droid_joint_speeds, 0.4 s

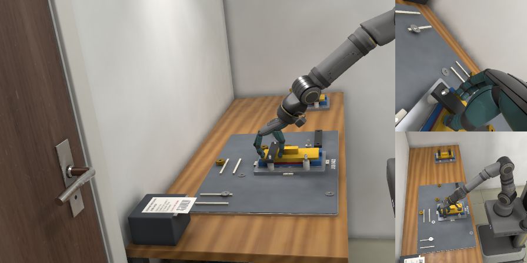R joints 47 9 52 122 -41 17 39, 499 17 820, 4 -5 -100, 100 -2 4, 37, tips 13 13 104, 18 63 106, 3 63 106. Torso joints 389. Base. Camera 285 1287 1338, 30 -90 -31, -95 -27 -14

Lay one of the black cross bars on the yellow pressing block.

[0.36, -0.15, 0.30, -0.04, 0.62, 0.08, -0.59, 0.51, 0.000, 0.000, 0.000, 0.000, 0.000, 0.000, 0.000, 0.000, 0.000, 0.000, 0.000, 0.000, 0.000]
